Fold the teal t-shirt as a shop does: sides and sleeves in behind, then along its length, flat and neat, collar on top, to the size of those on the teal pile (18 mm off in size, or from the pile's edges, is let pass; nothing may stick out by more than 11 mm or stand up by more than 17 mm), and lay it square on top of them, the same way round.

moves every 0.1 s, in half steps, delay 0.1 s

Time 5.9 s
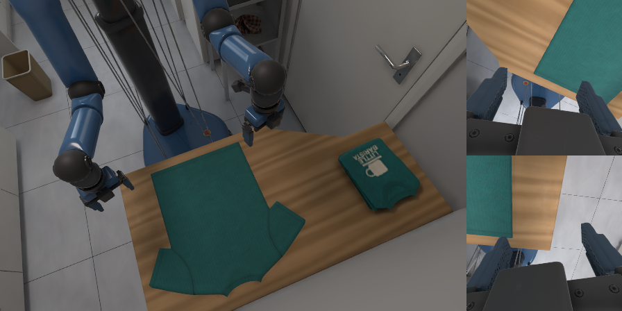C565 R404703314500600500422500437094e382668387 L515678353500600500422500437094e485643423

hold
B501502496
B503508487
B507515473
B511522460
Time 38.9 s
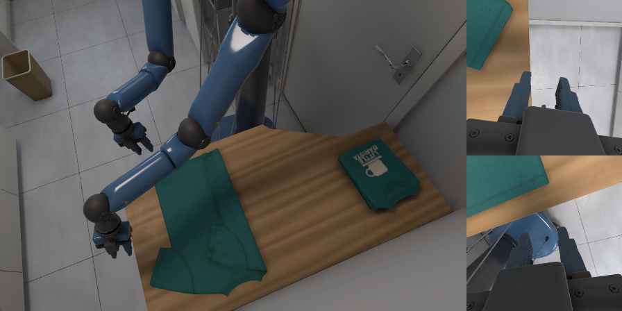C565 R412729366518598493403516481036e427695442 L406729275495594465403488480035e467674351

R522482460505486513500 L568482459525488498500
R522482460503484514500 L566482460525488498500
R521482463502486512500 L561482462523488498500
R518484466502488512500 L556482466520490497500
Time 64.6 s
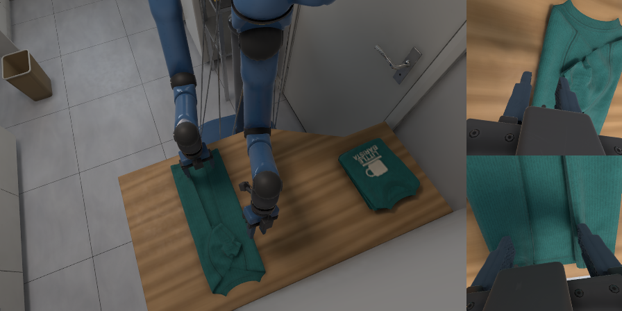C565 R461740351503600492407500463085e445710429 L510729291489593464410475464034e514719379

L500498500500500500500
hold
R500502500500500500509
R497512499 L500500500
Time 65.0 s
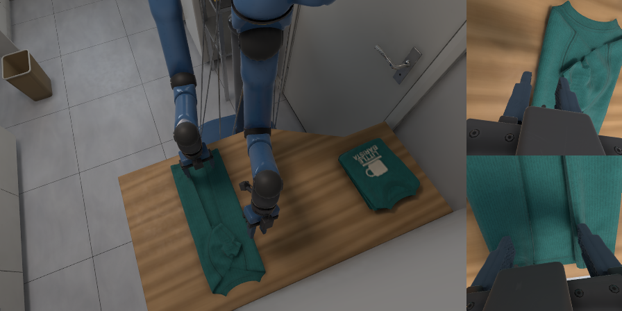C565 R461740351503600492407500463085e445710429 L511728291489592463410475464034e514719379

R497522499
R497524499
R497520499
hold
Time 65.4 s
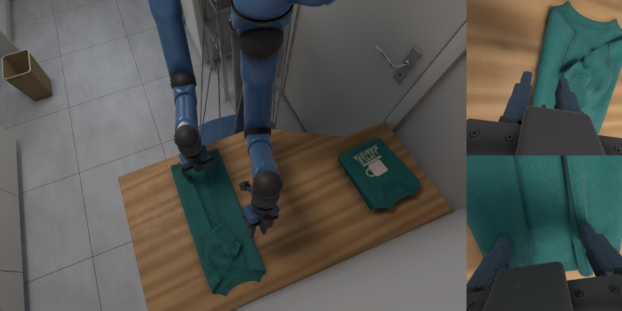C565 R460745350503600492407500462094e445710430 L511728291489592463410475464034e514719379

R500502500
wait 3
R500502500
hold
hold
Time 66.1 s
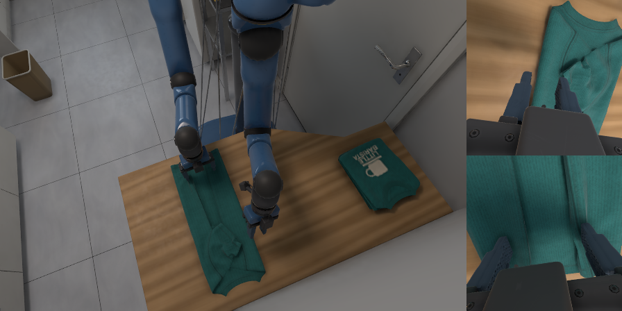C565 R460746350503600492407500462094e445710430 L511728291489592463410475464034e514719379

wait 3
R501502502
R499502504
R496500508
R494500513
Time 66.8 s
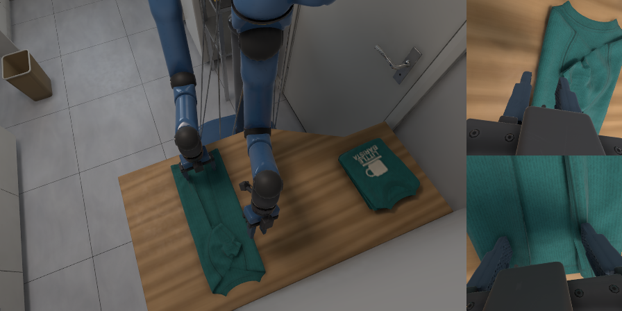C565 R460746351503600492407500462094e445710431 L511728291489592463410475464034e514719379

R493502517
R492502520
R491502522
R490502525
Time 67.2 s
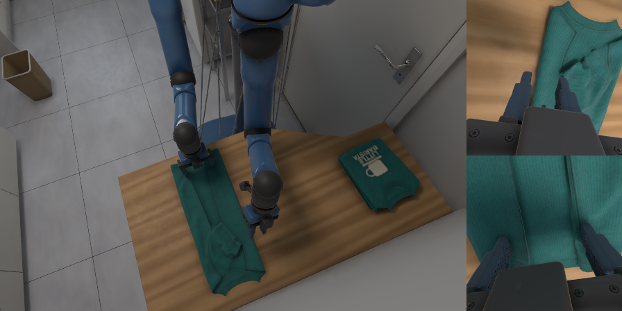C565 R458746355503600492407500462094e444712435 L511728291489592464410475464034e514719379

R490502525
R488504527
R488504527
R488502527
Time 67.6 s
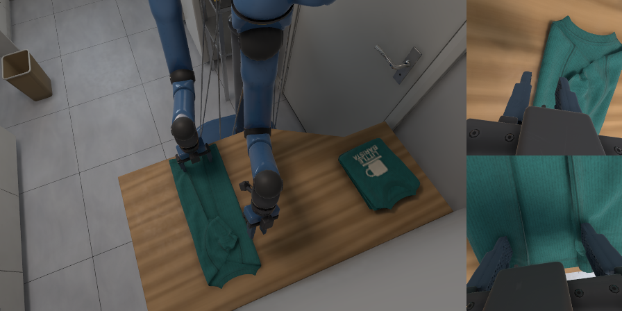C565 R456747361503600492407500462094e442715440 L511728291489592463410475464034e514719379

R490504527
R492504524
R491504522
R492504520
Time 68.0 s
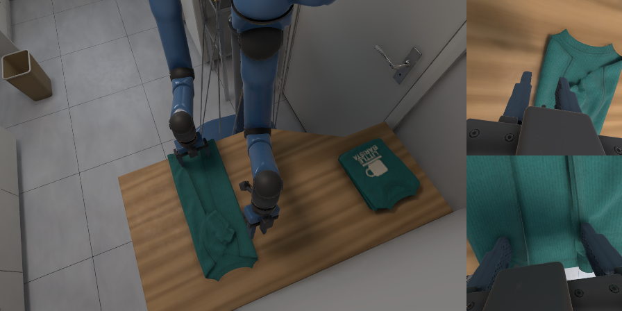C565 R454747366503600492407500462094e442716444 L511728291489592463410475464034e514719379

R495504515
R495504510
R498504507
hold
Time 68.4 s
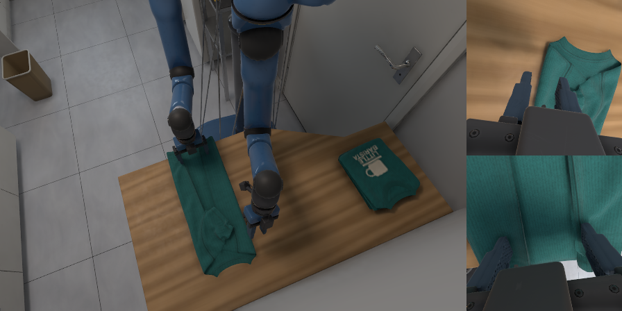C565 R453747368503600492407500462094e441717447 L511728291489592463410475464034e514719379

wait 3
R499504503
R498504507
R496504512
R495504515
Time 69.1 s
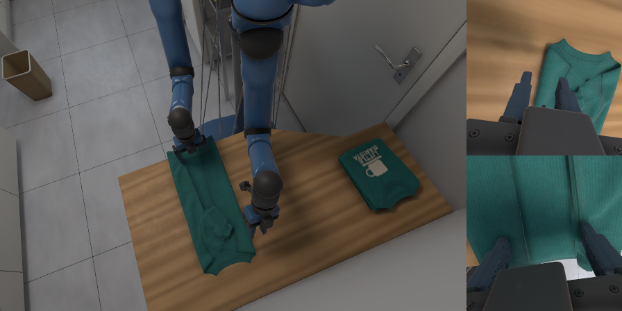C565 R453747370503600492407500462094e441717448 L511728291489592463410475464034e514719379

R495504515
R494504513
R495504510
hold
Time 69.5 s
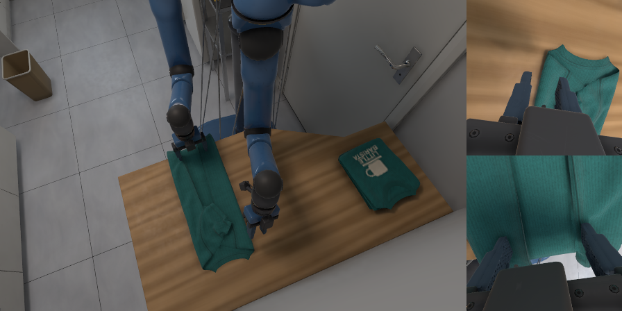C565 R452747372503600492407500462094e440718450 L511728291489592463410475464034e514719379

hold
hold
hold
R500496500e500492500 L500492500e500492500
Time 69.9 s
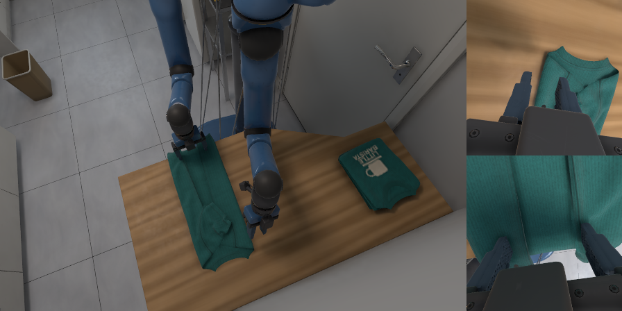C565 R451747372503600492407500462094e440718451 L511728291489592463410475464034e514719379

R500482500e500478500 L500476500e500478500
R500466500e499464498 L500460500e499464498
R500452500e501458496 L500450500e501458496
R500448500e501458496 L501450502e501458496
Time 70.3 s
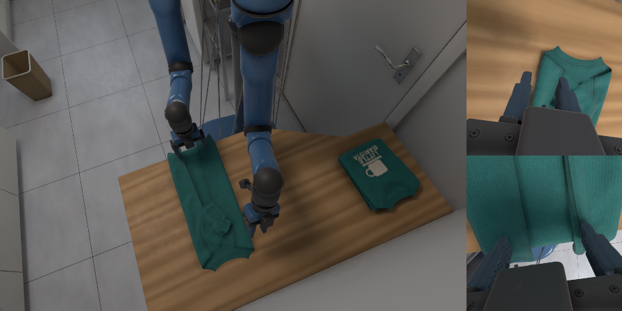C565 R451741372503600492407500463094e440714451 L511722291489592463410475464034e514715378

R502454499e501460497 L501456502e499460498
R502460499e501460497 L500462500e500460500
R500462500e500460500 L500464500e500460500
R500464500e500460500 L500464500e501460502
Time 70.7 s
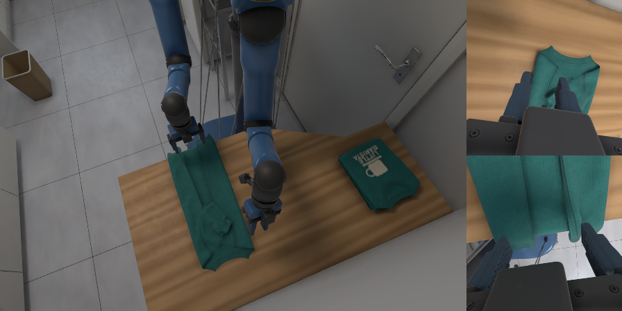C565 R452731372503600492407500463094e440704450 L511712291489592463410475464034e514705378

R501470502e499460504 L500470500e500462506
R501484502e499474504 L498484501e499474509
hold
L500500500
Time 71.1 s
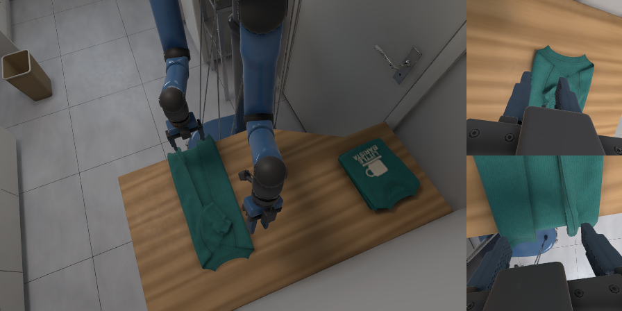C565 R452726372503600492407500463094e440697451 L510707291489592463410475464034e514698379

hold
hold
hold
B500498503
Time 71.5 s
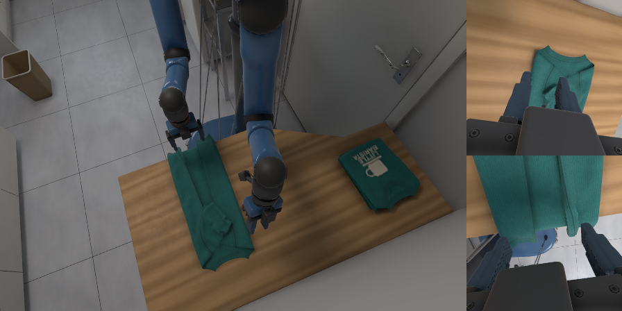C565 R452726372503600492407500463094e440697451 L511707291489592464410475464034e514698379

B499494510
B498489519
B497485528
B496481536
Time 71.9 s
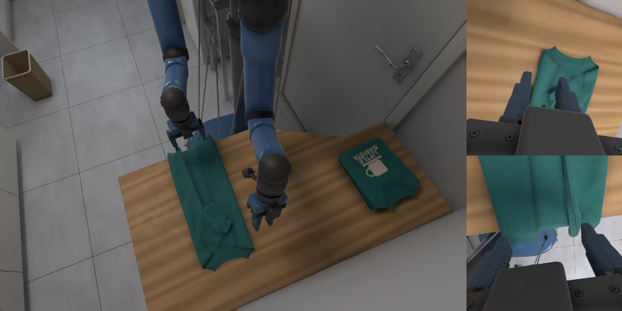C565 R453726374504600493409500458094e438697451 L517708296491593463412475459034e515698384

B496476543
B496472550
R498500501 B496469557
B495466563
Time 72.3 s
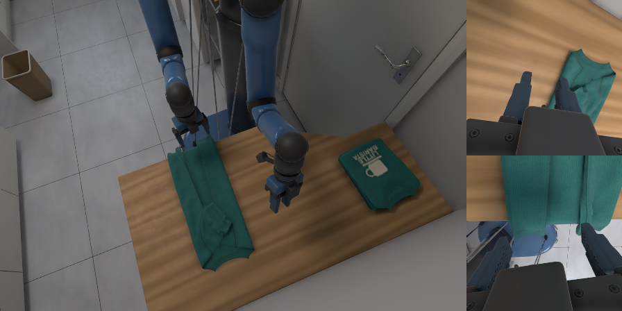C565 R458726379505600493417500444094e430697453 L532707311497592462419475446034e517698398

B494463568
B494460571
B495458575
B495457578
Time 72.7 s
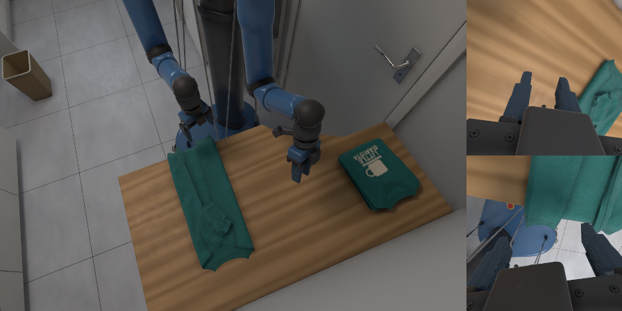C565 R462726387506600494431500428094e419697454 L550707338505592462433475430034e516698419

B495457580
B494456580
B494456580
B494457579
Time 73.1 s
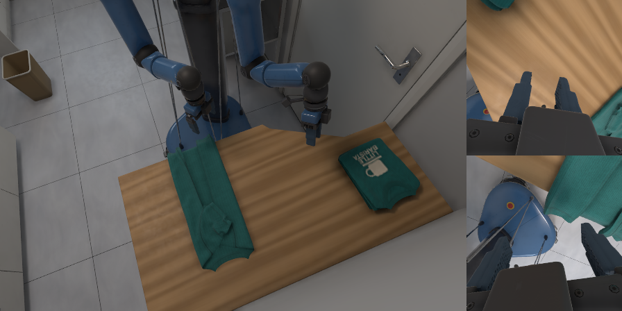C565 R465726397507600496451500413094e407697451 L562707371514592465452475416034e510698441

B495458577
B495460574
L499500498 B495462571
B495464566
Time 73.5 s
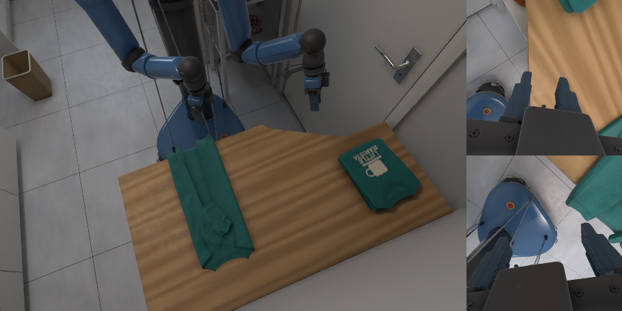C565 R466726406508600498470500405094e399697448 L566707400521592468470475408034e502698456

B495467560
B495471553
B496475547
B496478540
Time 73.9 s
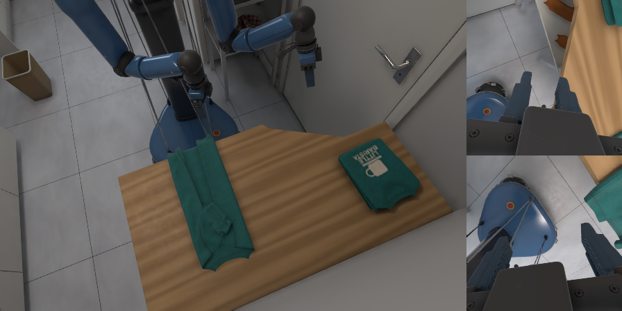C565 R464726414508600499489500401094e390697441 L564707428527592473489475404034e489698472

B497482532
B498487523
B499492515
B499497507
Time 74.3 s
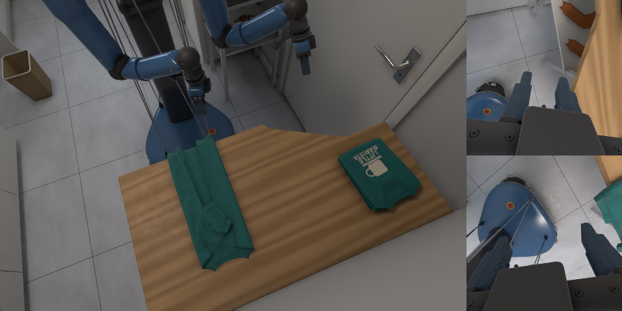C565 R463726417508600500497500400094e388697438 L561707438529592475496475403034e483698477

hold
hold
hold
hold
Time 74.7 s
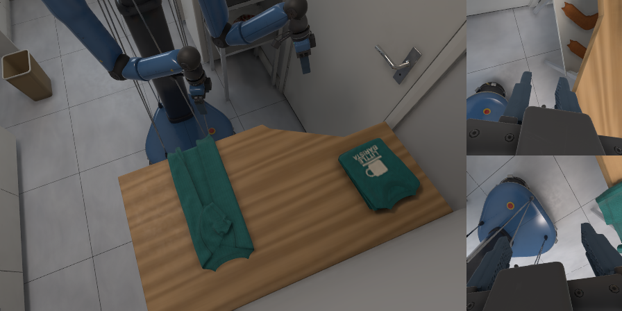C565 R464726417508600500497500400094e388697438 L562707439529592475497475403034e483698477

hold
R495506493496504499500 L495508491504502499500
R493514486492508501500 L492518484506504498503
R490516482490508501500 L489522481507506495500
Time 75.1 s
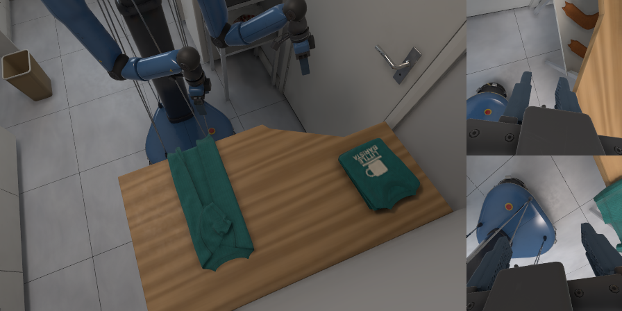C565 R463727416508600498495498400094e387697439 L561709437529593477495477403034e483698477

R489516481489508500500 L487522481509506495504
R489516481489510500500 L485520482509506497500
R488516479489510500500 L484518480507508495500
R486516479489508500500 L483520481509510495500
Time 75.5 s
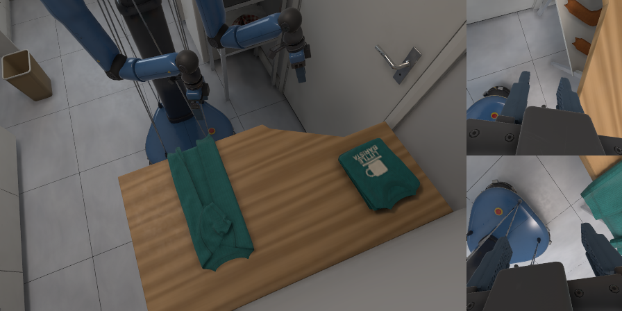C565 R461731411508599488487489401094e383698440 L558714433532593481489484402038e478698477

R486516477487508498500 L483520483511510494503
R484516478485508499500 L481518483509510495500
R484516478485508501500 L479516484508510493500
R483516476485508501500 L479514484510510492500
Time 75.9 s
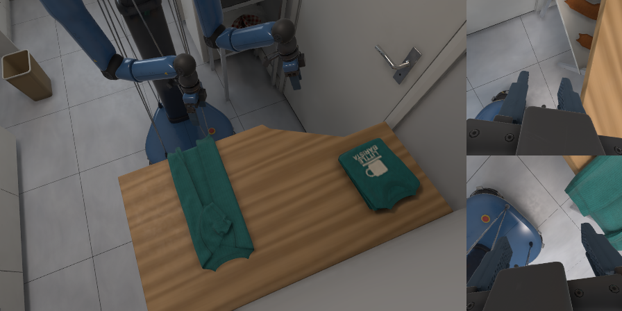C565 R457735406507597477481479404094e379698441 L554718429535593486481492402041e475699478

R481516475485508499500 L479514484510512492504
R479514476485508499500 L478514485510512492500
R479512476485506499500 L474512486511514490500
R479512476485506499500 L474510486511516490500
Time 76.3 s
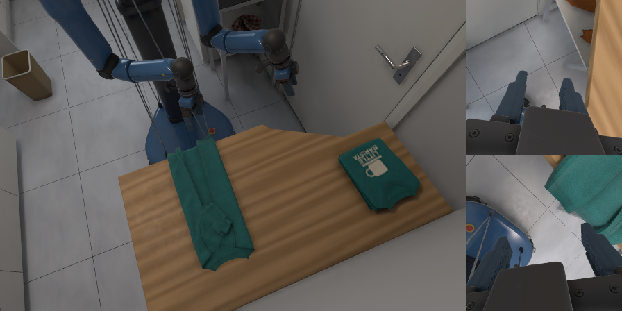C565 R453738401506594466476468408094e374699442 L549721425540591490471502404045e471699480

R479512476483506500497 L474508486511516490504
R479510476483504500500 L472508487509516488500
R479508476483504500500 L472506487509518488500
R477508476481502500500 L471504489511520488500
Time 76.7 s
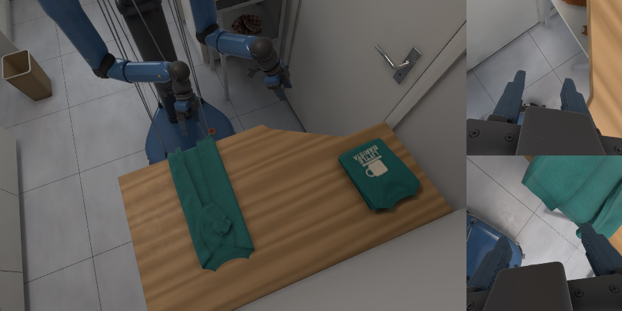C565 R448741395504589454472457414091e369699444 L543723422547588491460512409049e467699484

R477508476481502500500 L471502489510520486505
R478506478483502500500 L468502488510520486500
R478504478483500500500 L468500488510520486500
R476504479481500500500 L468500488509522484500
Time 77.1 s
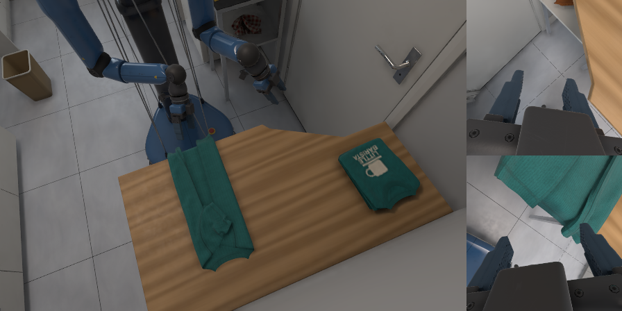C565 R443742390504582442472446421091e364699445 L536723420555583490448524418054e464699490

R476502481481498500500 L466500489509524484504
R479502482481496500500 L466498487509526484500
R481500481483496500500 L466496487507526483500
R479500484483496500500 L463496485507526483500
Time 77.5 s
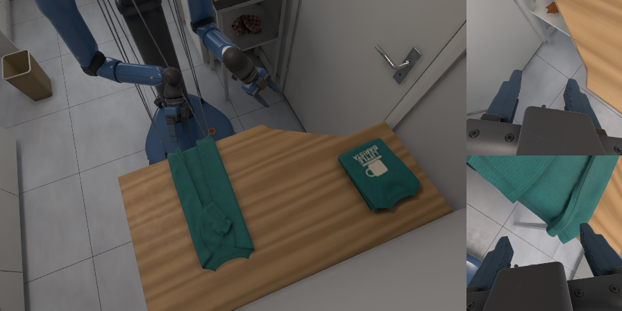C565 R439743386505574433473436428091e359699447 L529723417562577486439536429058e462698495

R479498484481496500497 L461496486507526483505
R482500485481494500500 L461496486506528481500
R483498487483494500500 L461498484506528481500
R484498491484492502500 L460498482506530481500
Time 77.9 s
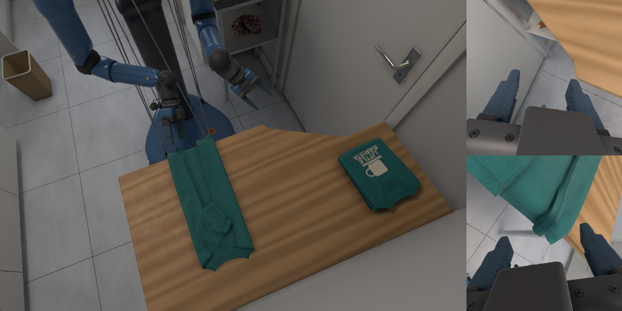C565 R434743383508563423476426437088e352698448 L519722413569568474431550447063e463696505

R486498490484492502500 L458498483504530482504
R487498492485492501500 L456500484504530482500
R487496494485490501500 L456502484503530480500
R488498496485488501500 L454502484503530480500
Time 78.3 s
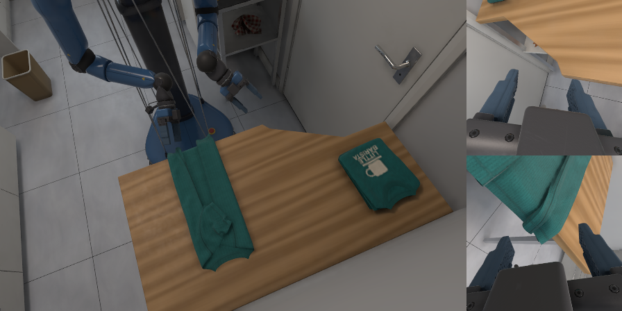C565 R431742381513553416481419445088e347697450 L510722410571558460430562465067e467694513

R490498495486488503500 L454502482503530480504
R490498497486490503500 L452506483503532480500
R493498498488488502500 L452508483504532482500
R494500500488488502500 L452510485502530482500
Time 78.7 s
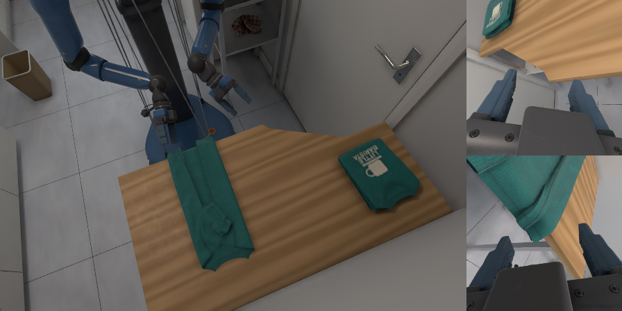C565 R429742380520545413487413452088e342696451 L499723406568549445434573484071e474693517

R494500502488488502500 L452512485502530480504
R495500504490488501500 L450514486502532480500
R495502504491488503500 L449516486502532482500
R497504503491486503500 L451518488502530482500
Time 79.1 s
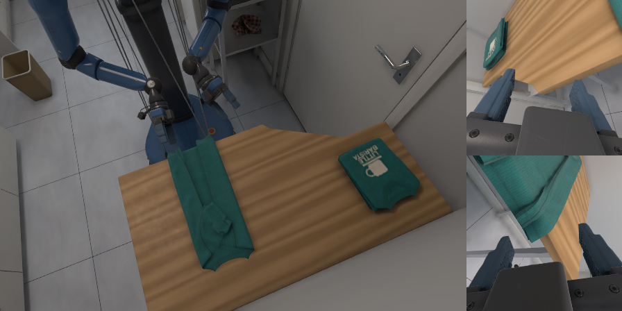C565 R428742381527538412493409459088e339694452 L488726403560540431444583499075e481692518

R498504505491486503497 L452520489502530482504
R496504508492488503497 L452524491504530482500
R498504507492488503500 L454526491504528482500
R498504507493488505497 L455526493502528482500
